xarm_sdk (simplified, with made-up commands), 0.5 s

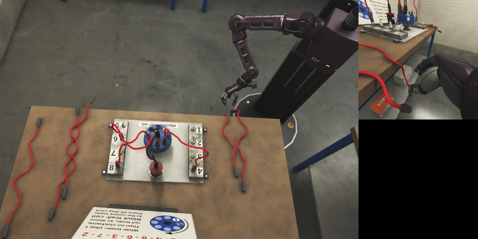R 390 -287 815, 51 28 -81, 56 -82 7, 33, tips 13 16 105, 20 62 106, 5 62 105, -8 34 56, -18 33 50. Base. Camera 1207 -237 2069, -41 -16 -90, -52 85 8
arm.set_servo_cartesian([390.2, -287.1, 814.7, 174.9, -35.2, 37.2])
arm.set_gripper_position(352)
arm.move_thumb(12.8, 16.3, 104.7)
arm.move_index(19.5, 62.3, 105.8)
arm.move_middle(5.2, 62.2, 105.1)
arm.move_ring(-8.3, 33.9, 55.6)
arm.move_little(-17.9, 33.0, 49.9)
base.move(0.0, 0.0, 0.0)

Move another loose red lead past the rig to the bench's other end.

arm.set_servo_cartesian([391.7, -305.6, 791.7, 176.7, -31.8, 39.4])
arm.set_gripper_position(355)
arm.move_thumb(12.9, 15.8, 105.0)
arm.move_index(19.5, 62.5, 105.8)
arm.move_middle(5.2, 61.9, 105.5)
arm.move_ring(-8.4, 33.2, 55.5)
arm.move_little(-17.2, 33.0, 49.5)
base.move(0.1, -0.2, 0.0)
